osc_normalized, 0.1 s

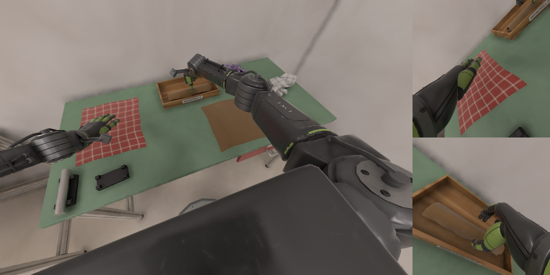R 747 -161 916, 9 0 -100, 100 1 9, 56, tips 15 11 124, 24 82 125, 6 82 125, -10 40 66, -22 39 60. L 494 243 946, 14 -1 -99, -98 16 -14, 30, tips 55 -104 74, 27 -143 97, 4 -153 101, -18 -145 97, -40 -123 85. Base. Head -20 58. Camera 90 -22 1428, 50 -18 -85, -34 -94 0

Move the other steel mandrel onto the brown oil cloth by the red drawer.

[-0.014, -0.008, 0.033, 0.003, -0.007, -0.003, -0.16, 0.000, 0.000, 0.000, 0.000, 0.000, 0.000, 0.000, 0.000, 0.000, 0.000, 0.000, 0.000, 0.000, 0.000, 0.000, 0.000, 0.000, 0.000, 0.000, 0.000, 0.000, 0.38, 0.000, 0.000, 0.000, 0.000, 0.000, 0.000, 0.000, 0.000, 0.000, 0.000, 0.000, 0.000, 0.000, 0.000, 0.000, 0.000, 0.000, 0.000, 0.000, 0.000]
